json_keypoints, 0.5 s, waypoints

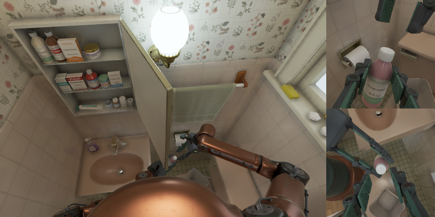R 436 -161 657, 3 43 -90, 100 -7 0, 40. L 439 -115 566, 53 -69 -50, -84 -47 -25, 40. Camera 56 -10 1596, 62 -8 -78, -12 -99 0
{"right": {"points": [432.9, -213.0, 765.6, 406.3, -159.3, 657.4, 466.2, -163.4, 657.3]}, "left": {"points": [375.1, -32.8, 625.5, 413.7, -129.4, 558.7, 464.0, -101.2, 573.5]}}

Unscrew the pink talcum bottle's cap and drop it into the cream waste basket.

{"right": {"points": [435.5, -188.5, 717.7, 409.1, -134.9, 609.4, 468.8, -139.0, 609.4]}, "left": {"points": [374.8, -32.5, 625.7, 429.9, -120.1, 563.9, 447.9, -109.9, 569.2]}}
